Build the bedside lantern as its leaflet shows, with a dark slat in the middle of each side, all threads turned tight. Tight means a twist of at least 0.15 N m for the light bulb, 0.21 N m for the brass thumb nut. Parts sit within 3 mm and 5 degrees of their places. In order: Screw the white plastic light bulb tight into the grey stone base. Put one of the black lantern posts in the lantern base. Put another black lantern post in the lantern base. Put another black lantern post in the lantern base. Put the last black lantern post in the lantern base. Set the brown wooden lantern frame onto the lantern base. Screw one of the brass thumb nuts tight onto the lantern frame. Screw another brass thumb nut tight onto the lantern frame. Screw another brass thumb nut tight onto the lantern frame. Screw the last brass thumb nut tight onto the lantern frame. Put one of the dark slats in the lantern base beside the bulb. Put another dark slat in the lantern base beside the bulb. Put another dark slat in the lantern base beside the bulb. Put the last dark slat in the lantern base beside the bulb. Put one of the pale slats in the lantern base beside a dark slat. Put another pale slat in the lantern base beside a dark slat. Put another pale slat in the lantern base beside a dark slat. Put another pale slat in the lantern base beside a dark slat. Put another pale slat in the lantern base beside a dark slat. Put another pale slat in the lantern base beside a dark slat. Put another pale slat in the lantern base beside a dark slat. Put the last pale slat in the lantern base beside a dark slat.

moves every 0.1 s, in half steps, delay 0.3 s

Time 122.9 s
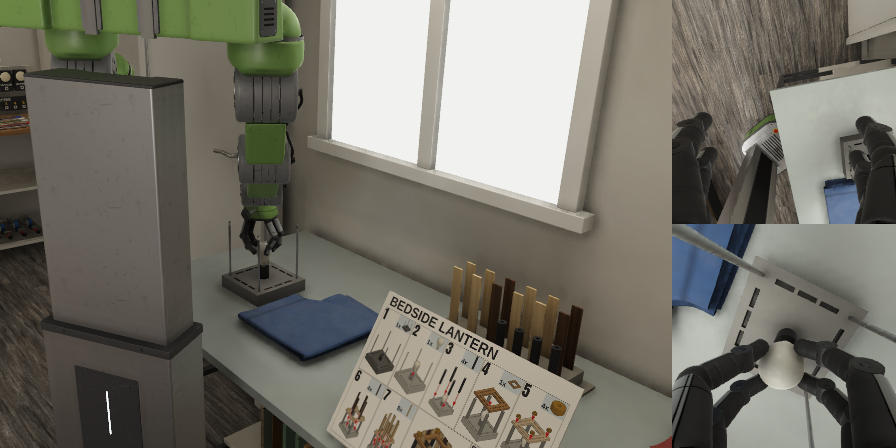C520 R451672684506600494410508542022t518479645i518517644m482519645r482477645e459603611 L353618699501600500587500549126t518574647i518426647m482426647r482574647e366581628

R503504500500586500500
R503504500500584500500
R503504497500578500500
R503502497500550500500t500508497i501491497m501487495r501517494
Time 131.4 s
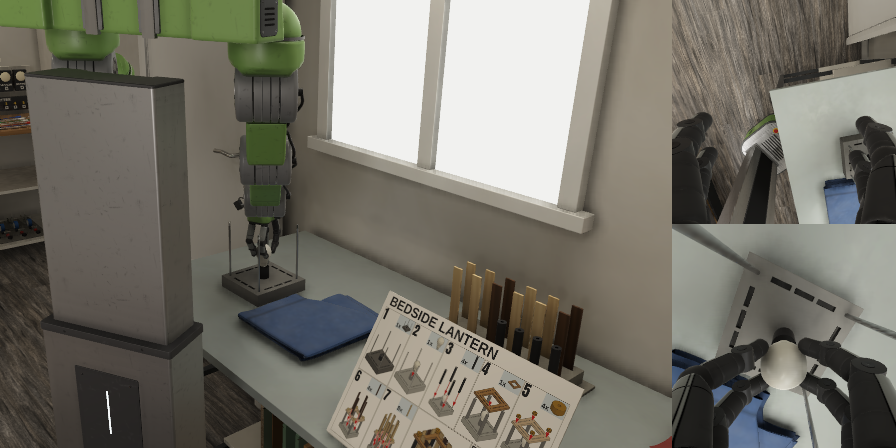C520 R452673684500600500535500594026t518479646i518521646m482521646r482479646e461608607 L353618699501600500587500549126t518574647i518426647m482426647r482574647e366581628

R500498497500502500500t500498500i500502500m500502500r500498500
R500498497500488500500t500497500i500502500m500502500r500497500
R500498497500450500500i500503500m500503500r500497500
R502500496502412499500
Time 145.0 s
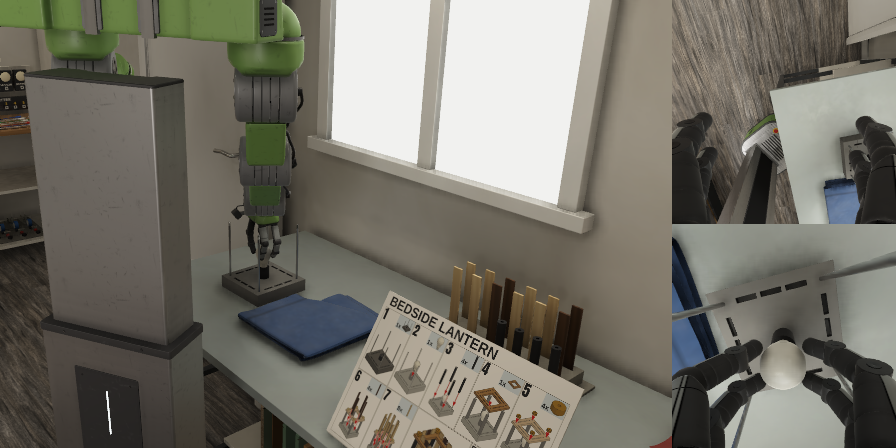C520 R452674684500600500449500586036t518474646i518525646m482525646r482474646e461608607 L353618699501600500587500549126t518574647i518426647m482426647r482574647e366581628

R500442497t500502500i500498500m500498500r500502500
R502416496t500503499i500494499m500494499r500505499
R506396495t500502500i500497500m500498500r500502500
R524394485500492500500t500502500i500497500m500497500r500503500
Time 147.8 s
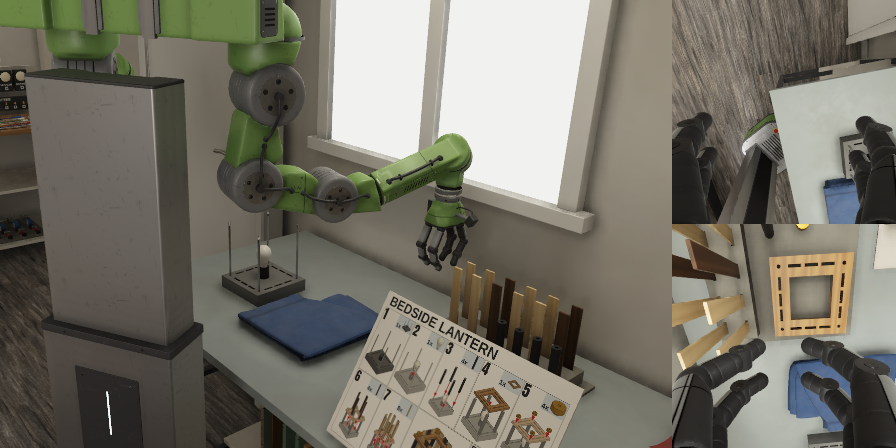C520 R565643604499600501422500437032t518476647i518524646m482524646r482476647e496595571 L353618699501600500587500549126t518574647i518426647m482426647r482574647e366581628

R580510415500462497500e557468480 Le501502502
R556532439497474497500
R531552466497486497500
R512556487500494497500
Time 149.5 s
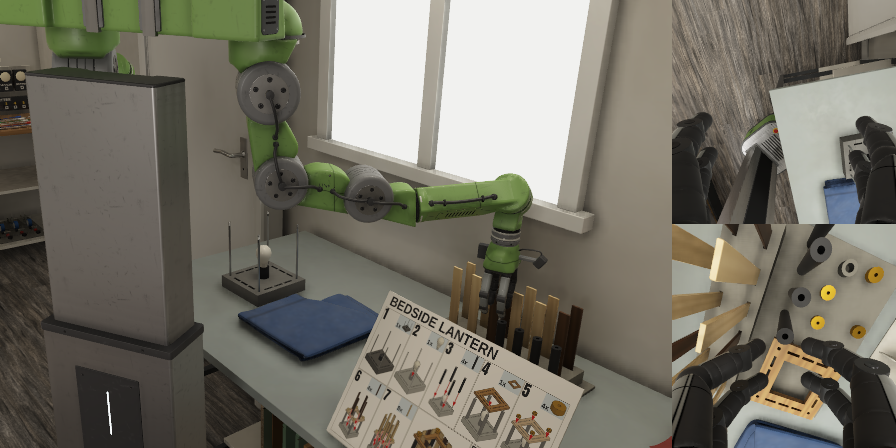C520 R590657578500600500454500411032t518476647i518524646m482524646r482476647e514591564 L354618699500600500587500549126t518574647i518426647m482426647r482574647e366581628

R497540497t500506498i500492498m500492498r500508498
R497546497t500501500i500499500m500499500r500501500
R499538498t500504499i500494499m500494499r500506499
R497522497t500500501i500501501m500501501r500499501
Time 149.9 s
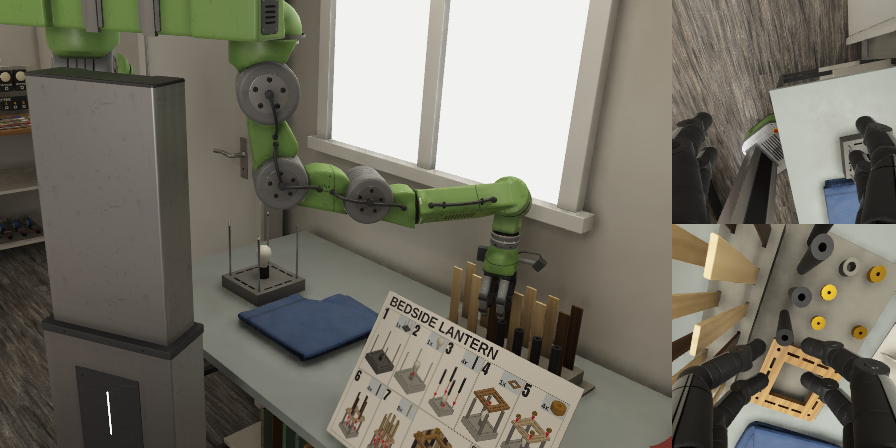C520 R590660577500600500454500411030t518477646i518523646m482523646r482477646e514592564 L353618699500600500587500549126t518574647i518426647m482426647r482574647e366581628

R497506500t500503501i500497501m500497501r500503501
Rt500503501i500498501m500498501r500503501
Rt500504500i500496500m500496500
Rt500505500i500495500m500496500r500505500
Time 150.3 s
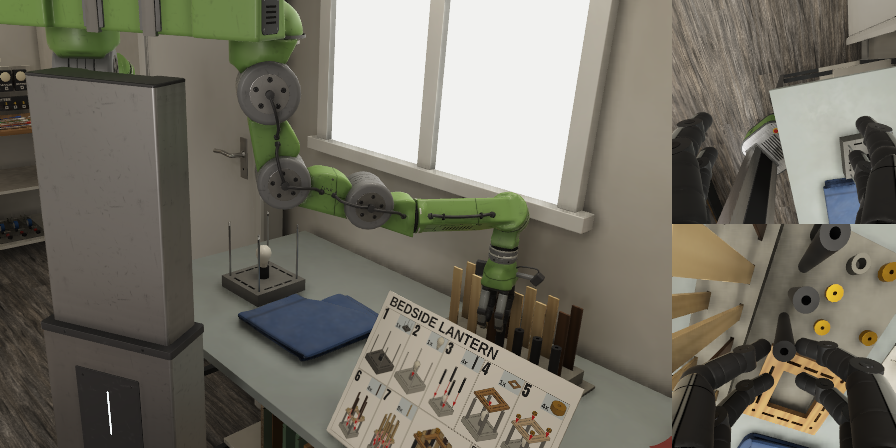C520 R590667577500600500454500411022t518481646i518519646m482519646r482481646e514595564 L354617699500600500587500549126t518574647i518426647m482426647r482574647e366581628

Rt500505500i500495500m500496500r500505500
Rt500499500i500501500m500496500r500505500
Rm500496500r500505500
Rt500499499i500500499m500496500r500505500
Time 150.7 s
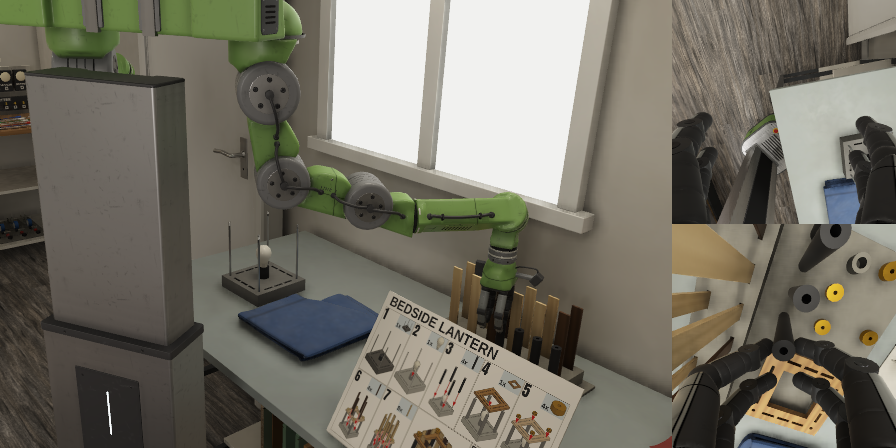C520 R589667577500600500454500411016t518484647i518516647m482515646r482486647e514595564 L353617699500600500587500549126t518574647i518426647m482426647r482574647e366581628

Rm500496500r500505500
Rm500496500r500505500
Rm500496500
Rm500495500
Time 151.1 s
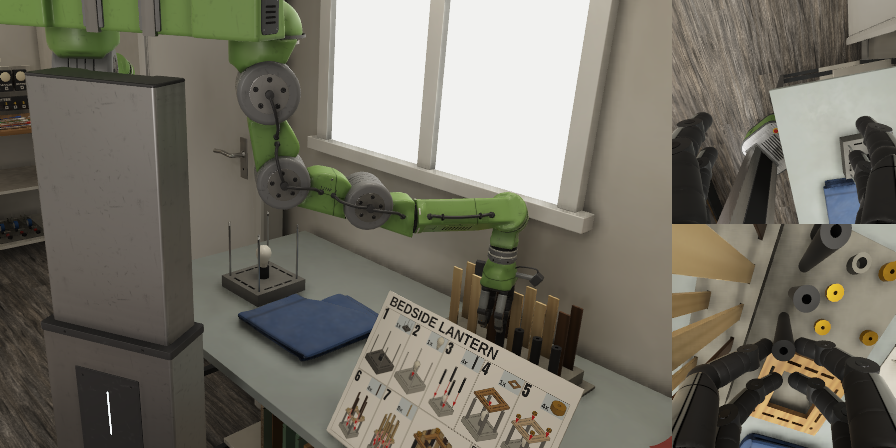C520 R589667577500600500454500411018t518483647i518517647m482510646r482492647e514595564 L354617699500600500587500549126t518574647i518426647m482426647r482574647e366581628

Rt500506498i500491497m500492496r500509496
Rt500516493i500477490m500479488r500523487
Rt500524488i500466482m500468479r500534477
Rt500525487i500466480m500467477r500535475
R499494498r500534476
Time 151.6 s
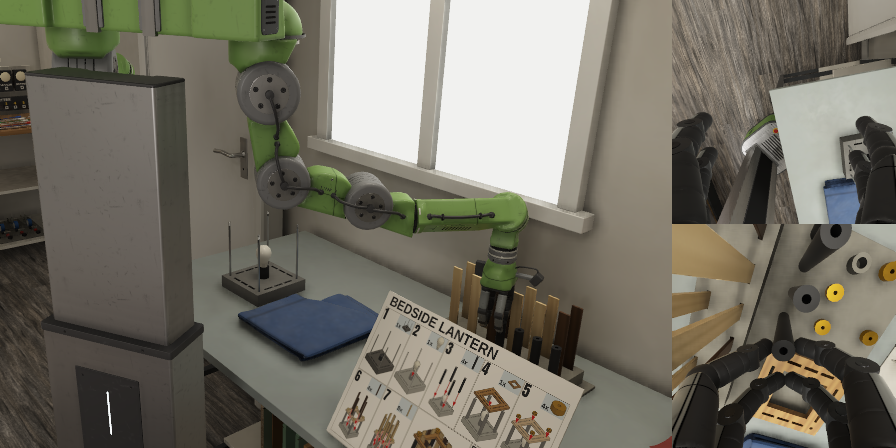C520 R589667577500600500454500411015t518484646i518515646m482507646r482495647e514595564 L354617699500600500587500549126t518574647i518426647m482426647r482574647e366581628

R499472498i500467481
R497446497m500468478
R497414497
R497392497
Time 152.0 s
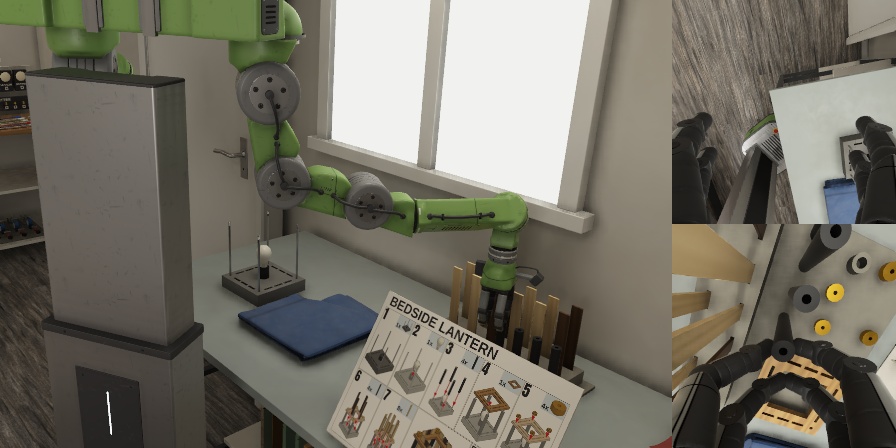C520 R589666577500600500454500411012t518486646i518514646m482506645r482496646e514595564 L354617699500600500587500549126t518574647i518426647m482426647r482574647e366581628

R499376498
R497372500
R495370504500502503500
R489378515500506503500
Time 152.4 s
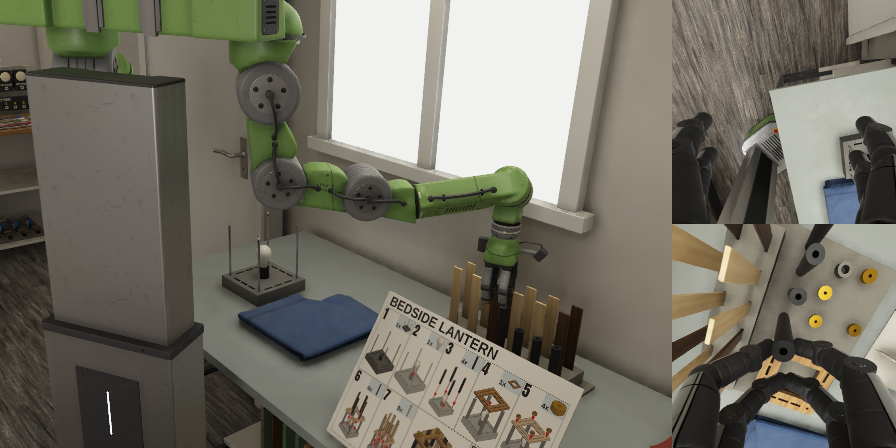C520 R590650577501600500454500411012t518486646i518514646m482506645r482496646e513589563 L354617699500600500587500549126t518574647i518426647m482426647r482574647e366581628

R465416548501516502500
R440456583500526500500
R427482602498532501500
R424492608500534503500
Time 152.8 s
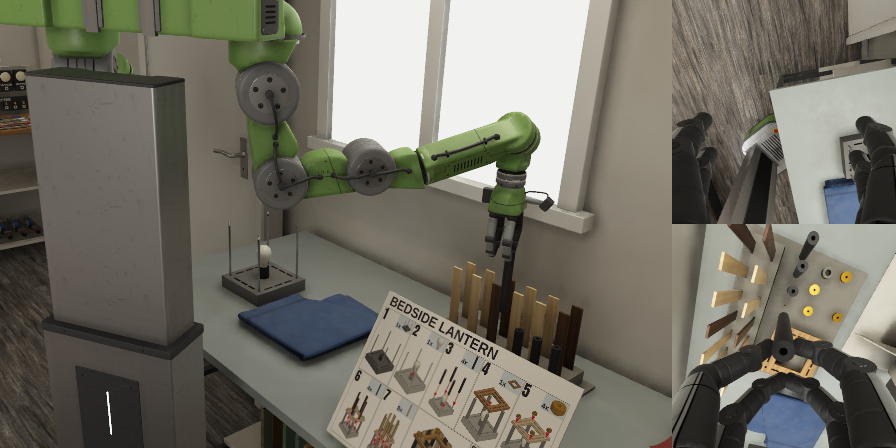C520 R589623579500600500452500412012t518486646i518514646m482506645r482496646e514576564 L354617699500600500587500549126t518574647i518426647m482426647r482574647e366581628

R422496606501534502500
R423498603501534502500
R420498600501534502500
R416498596501534502500
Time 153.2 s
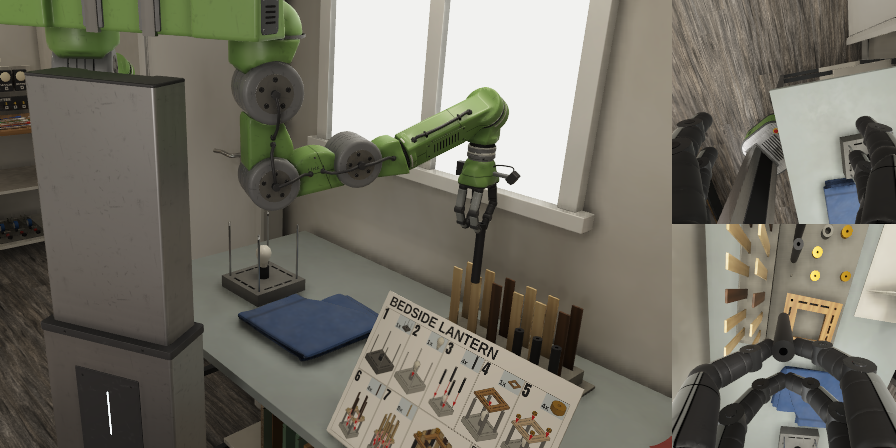C520 R573617602501600500432500427012t518486646i518514646m482506645r482496646e504577573 L353618699500600500587500549126t518574647i518426647m482426647r482574647e366581628

R413498593501534502500
R411498592501536502500
R405496589501536502500
R403496583501536502500
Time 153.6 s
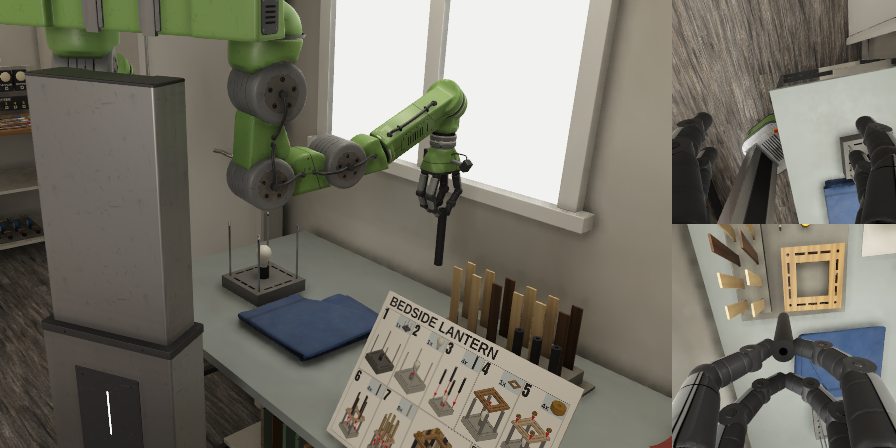C520 R558616621501600500417501444012t518486646i518514646m482506645r482496646e498580578 L353618699500600500587500549126t518574647i518426647m482426647r482574647e366581628

R400496577501536502500
R397496570501536502500
R390496562501536502500
R388496557501536502500
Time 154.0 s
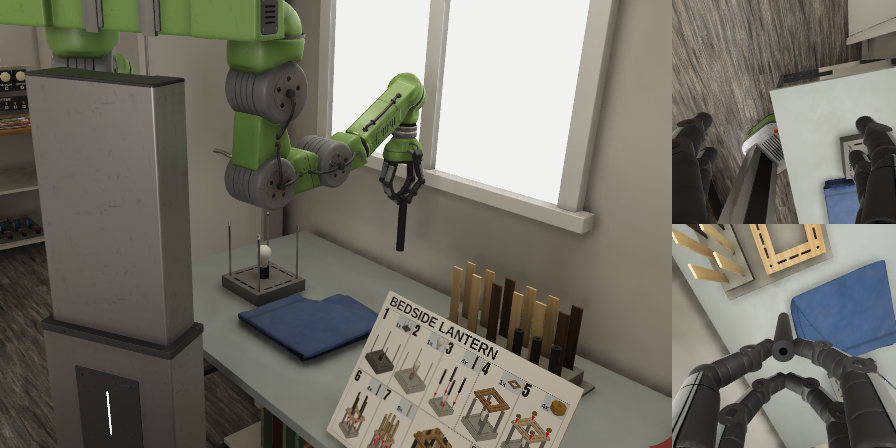C520 R537616641501600500405501469012t518486645i518514646m482506645r482496646e491582586 L353618699500600500587500549126t518574647i518426647m482426647r482574647e366581628

R383496551501536502500
R382498546501536502500
R380498542501536502500
R380496542501534502500
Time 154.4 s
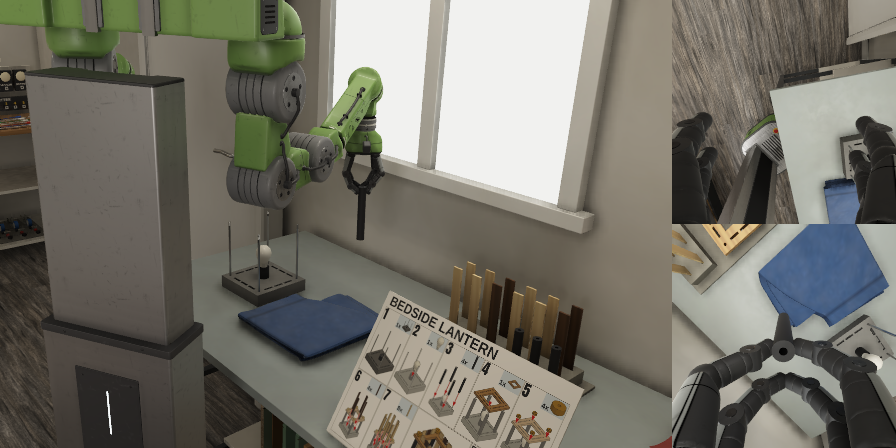C520 R511615658501600500400501499012t518486645i518514646m482506645r482496646e481581592 L353618699500600500587500549126t518574647i518426647m482426647r482574647e366581628

R380496542501534504500
R382496541501534504500
R382496541501532502500
R382496541501530502500
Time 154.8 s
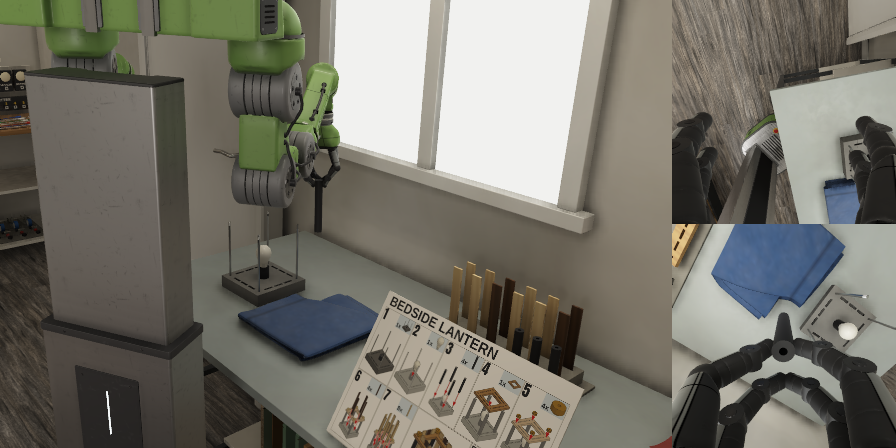C520 R487615667501600500402501522012t518486645i518514646m482506645r482496646e474581596 L353618699500600500587500549126t518574647i518426647m482426647r482574647e366581628

R380496542501530502500
R382496541501530502500
R389496540501528502500
R402498534503526503500
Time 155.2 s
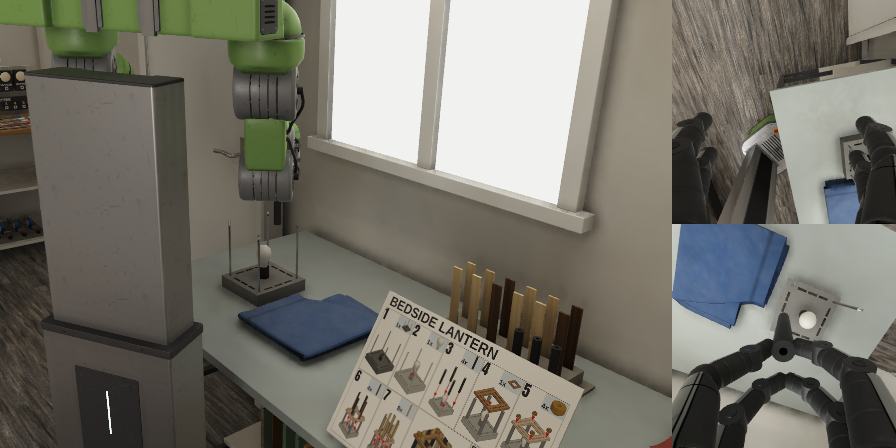C520 R461615676501600500410501545012t518486645i518514646m482506645r482496646e464580604 L353618699500600500587500549126t518574647i518426647m482426647r482574647e366581628

R430502523503518503500
R461506513501510502500
R485504505503506500500
hold
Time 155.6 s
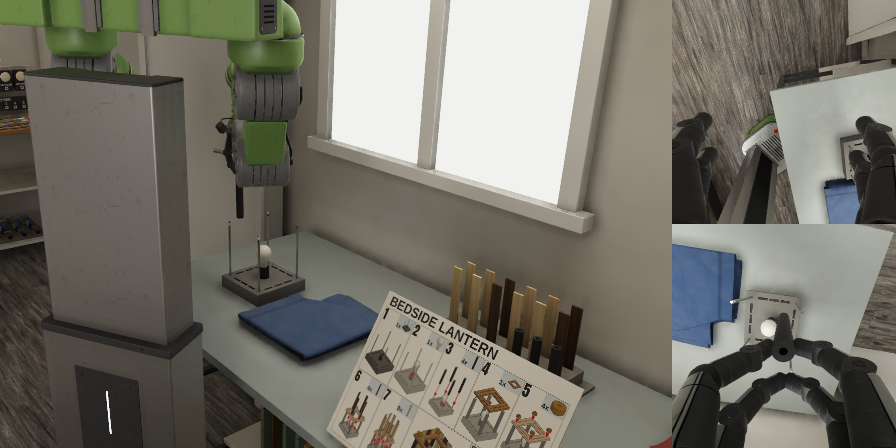C520 R436615685501600499422501563012t518486645i518514646m482506645r482496646e453580615 L353618699501600500587500549126t518574647i518426647m482426647r482574647e366581628

R505498496501500502500
R503498497
hold
hold
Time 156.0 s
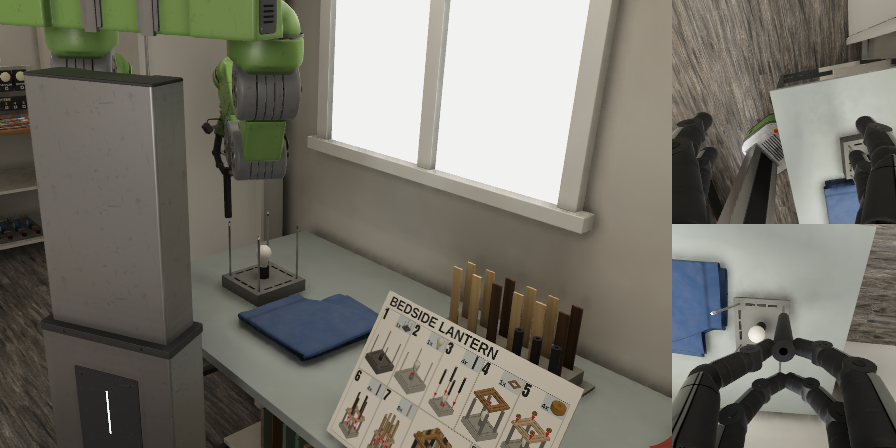C520 R431616688501600500425500567012t518486645i518514646m482506645r482496646e449581618 L353618699501600500587500549126t518574647i518426647m482426647r482574647e366581628

hold
hold
R505496493
hold
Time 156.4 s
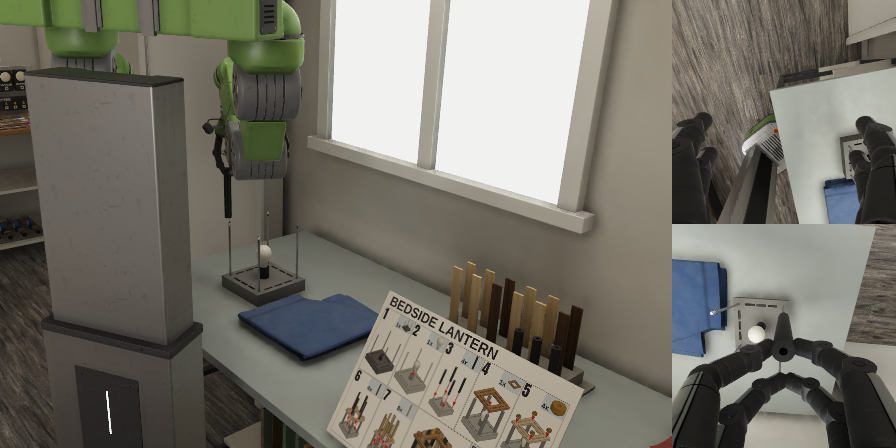C520 R431616688500600500425500566012t518486645i518514646m482506645r482496646e450581618 L353618699501600500587500549126t518574647i518426647m482426647r482574647e366581628

hold
R505500496
hold
R502498496
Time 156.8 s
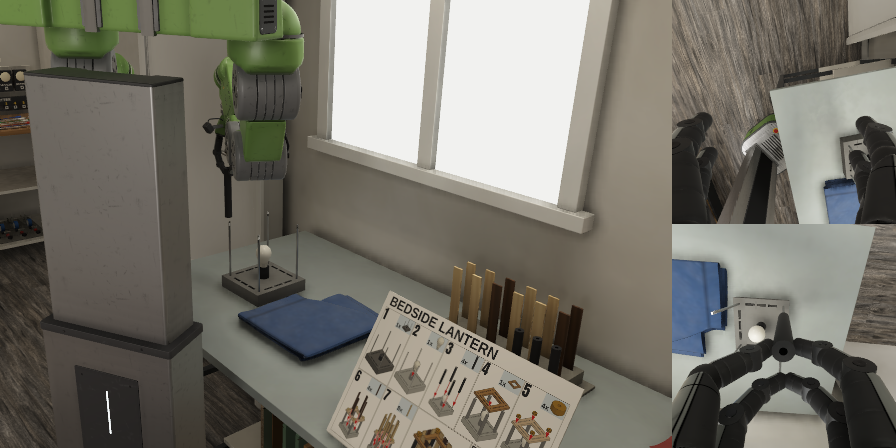C520 R431616688500600500425500566012t518486645i518514646m482506645r482496646e450581617 L353618699501600500587500549126t518574647i518426647m482426647r482574647e366581628

R500500497
R502504496
R503506497
R503506497
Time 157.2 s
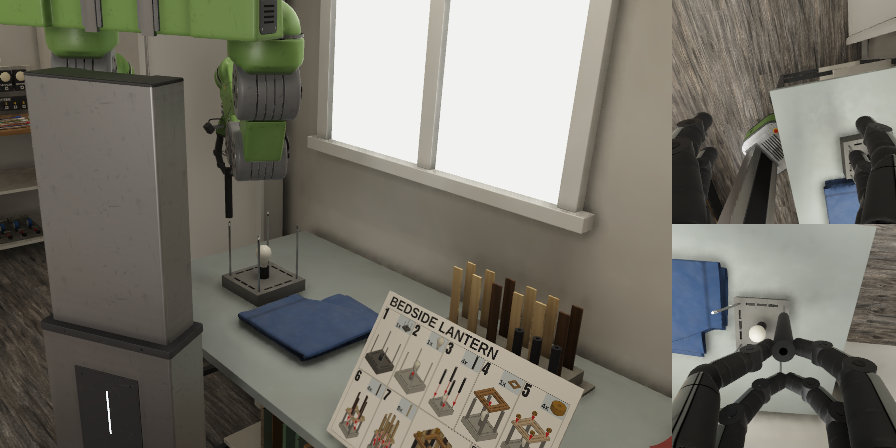C520 R431616688500600500425500566012t518486645i518514646m482506645r482496646e450581617 L353618699501600500587500549126t518574647i518426647m482426647r482574647e366581628

R503506497e500498503
R503508497e498498501
R502508496e500498500 Le500502503
R502508496
